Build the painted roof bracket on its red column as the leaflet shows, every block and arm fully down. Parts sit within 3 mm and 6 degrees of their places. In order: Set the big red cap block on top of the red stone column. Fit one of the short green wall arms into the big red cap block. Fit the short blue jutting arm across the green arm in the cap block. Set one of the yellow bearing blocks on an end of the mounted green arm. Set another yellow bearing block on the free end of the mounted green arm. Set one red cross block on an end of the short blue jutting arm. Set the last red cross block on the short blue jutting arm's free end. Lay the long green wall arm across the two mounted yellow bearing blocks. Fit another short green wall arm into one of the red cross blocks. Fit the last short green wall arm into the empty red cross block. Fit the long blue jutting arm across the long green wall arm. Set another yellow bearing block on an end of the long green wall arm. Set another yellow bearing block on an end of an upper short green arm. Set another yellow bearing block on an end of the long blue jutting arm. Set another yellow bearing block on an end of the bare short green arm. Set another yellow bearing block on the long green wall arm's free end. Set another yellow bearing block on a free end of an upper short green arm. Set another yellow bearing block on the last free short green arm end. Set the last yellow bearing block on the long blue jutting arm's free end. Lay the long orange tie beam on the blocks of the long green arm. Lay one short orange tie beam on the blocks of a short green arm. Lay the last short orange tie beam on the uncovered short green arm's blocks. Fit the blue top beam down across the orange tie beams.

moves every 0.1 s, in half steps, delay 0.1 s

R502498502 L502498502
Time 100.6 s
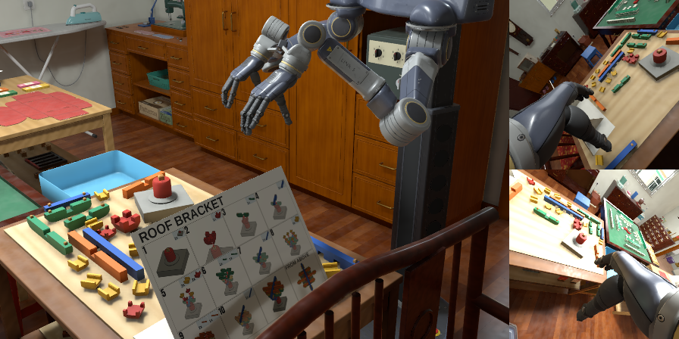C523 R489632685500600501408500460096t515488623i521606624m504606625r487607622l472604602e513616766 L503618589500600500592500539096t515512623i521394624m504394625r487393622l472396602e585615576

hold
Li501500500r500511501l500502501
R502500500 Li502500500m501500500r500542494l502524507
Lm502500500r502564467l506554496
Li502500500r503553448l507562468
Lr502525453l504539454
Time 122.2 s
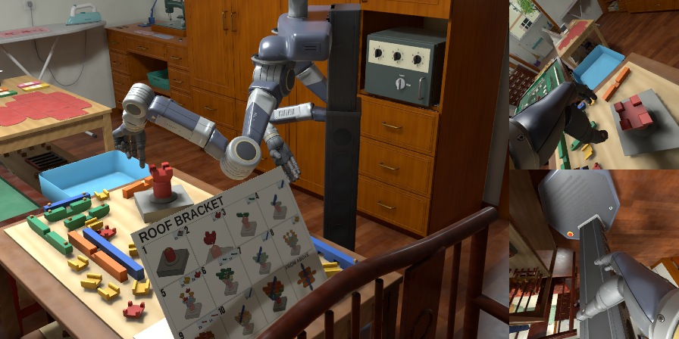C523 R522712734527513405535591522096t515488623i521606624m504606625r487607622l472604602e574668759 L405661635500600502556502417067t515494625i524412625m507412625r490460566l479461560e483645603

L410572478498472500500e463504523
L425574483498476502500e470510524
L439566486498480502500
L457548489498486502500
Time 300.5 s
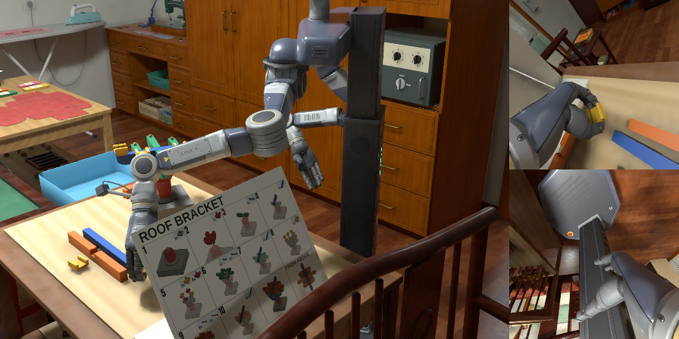C523 R540712720513513402538591517096t515488623i521606624m504606625r487607622l472604602e595667738 L427685535500600498501502600031t515478625i523432626m506431625r491460559l479460554e504620578

L496408562500538500500
L495408577502546500500t501485496r499499499l500499499
Re500498500 L494406591502556500500e548454495
L493408605500564500500e546452499
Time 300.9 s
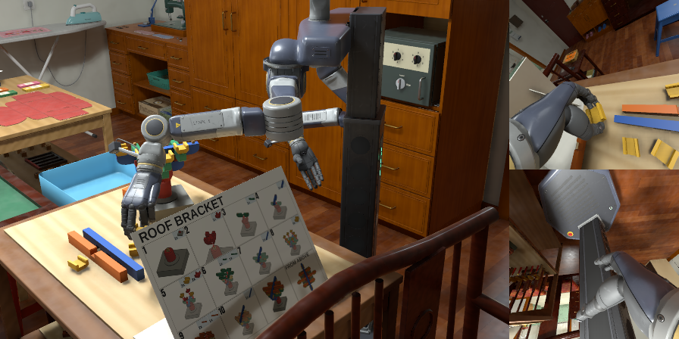C523 R540712720513513402538591517096t515488623i521606624m504606625r487607622l472604602e595667738 L426662552499600498537502593031t515478624i523432626m506431625r490459557l478459552e516607575

L492408615500570500500t501485497r500499499l500499499e540458501
L490412621502574500500e532472502
L490420625502576500500e516496501
L490436625502576500500e506508500
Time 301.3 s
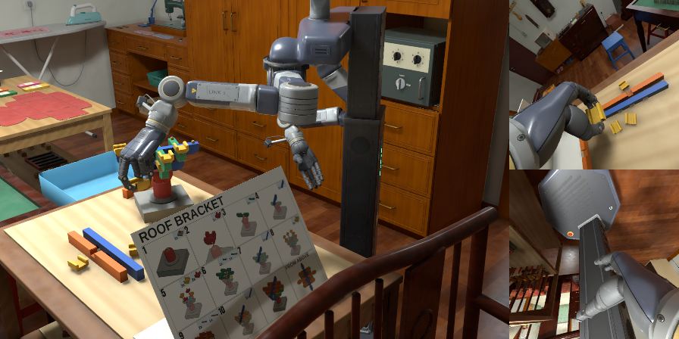C523 R540712720513513402538591517096t515488623i521606624m504606625r487607622l472604602e595667738 L424643578498600498580503560031t515478624i523432626m506431625r490458556l478458551e522601575

L488454623502576500500e494510498
L488470623502576500500e480508499
L488486625502576500500
L488494625502576500500
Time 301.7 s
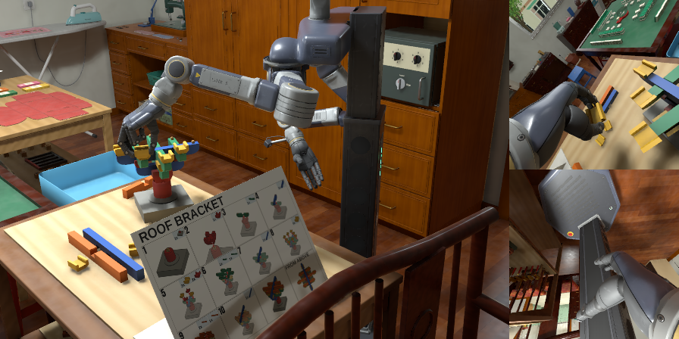C523 R540712720513513402538591517096t515488623i521606624m504606625r487607622l472604602e595667738 L422637601498600499599502515031t515478624i523432626m506431625r490458556l478458551e521602575

L488496625502576502500e442524504
L488500625502574502500e434522504
L490500625500574500500e421520511
L490498621500572500500e413520518
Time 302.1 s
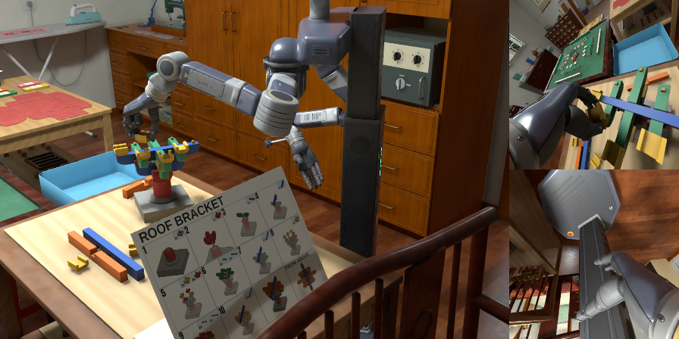C523 R540712720513513402538591517096t515488623i521606624m504606625r487607622l472604602e595667738 L419637631498600500588502453031t515478624i523432626m506431625r490458556l478458551e504608577

L490498613502568500500e413518524
L493498601502562500500e418512530
L496498586500554500500e424508533
L497498572500544500500e438506530
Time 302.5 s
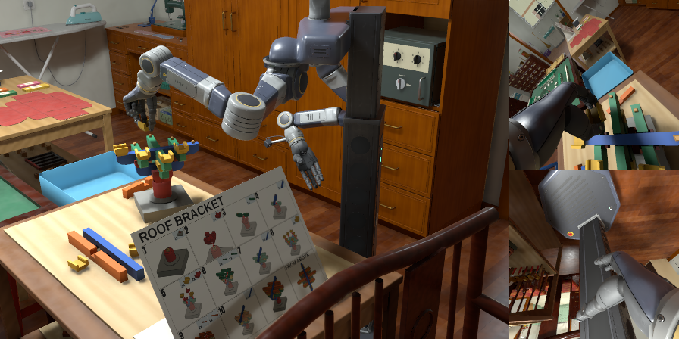C523 R540712720513513402538591517096t515488623i521606624m504606625r487607622l472604602e595666738 L417637653499600501557502418031t515478624i523432626m506431625r490458556l478458551e486610583

L498498560502534500500e450506527
L499500544502526502500e463504523
L500502528500518502500
L501508516500508500500
